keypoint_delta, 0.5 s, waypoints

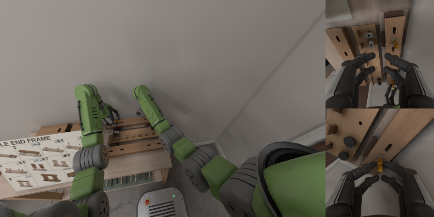R -88 648 508, 14 98 16, -74 0 67, 14, tips 19 -15 146, 18 15 146, -18 10 144, -18 -9 144. L -314 591 406, 21 98 1, -4 0 100, 19, tips 19 18 146, 18 -18 146, -18 -18 146, -18 18 146. Base. Camera 1588, 0 75 66, 100 0 0

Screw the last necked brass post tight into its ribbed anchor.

R508499498458501547434501470t500497501i500503501m500508502r500491502 L500500500i500500500m500500500r500500500 B500500500
